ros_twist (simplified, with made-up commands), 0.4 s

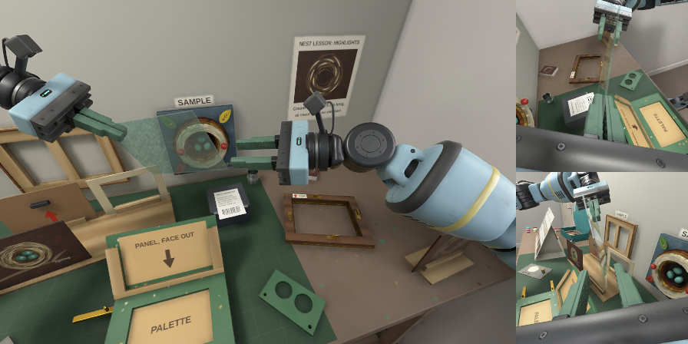R 505 118 323, -1 99 -15, 95 6 29, 34. L 480 345 354, 20 -84 -50, -95 -5 -29, 2. Base. Camera 184 18 522, 79 17 -59, 21 -98 0

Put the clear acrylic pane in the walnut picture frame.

right_twist: {linear: {x: -0.007, y: 0.104, z: -0.015}, angular: {x: 0.12, y: -0.01, z: 0.03}}
right_gripper: {position: 0.000}
left_twist: {linear: {x: 0.000, y: 0.000, z: 0.000}, angular: {x: 0.00, y: 0.00, z: 0.00}}
left_gripper: {position: 0.000}
cmd_vel: {linear: {x: 0.000, y: 0.000}, angular: {z: 0.000}}
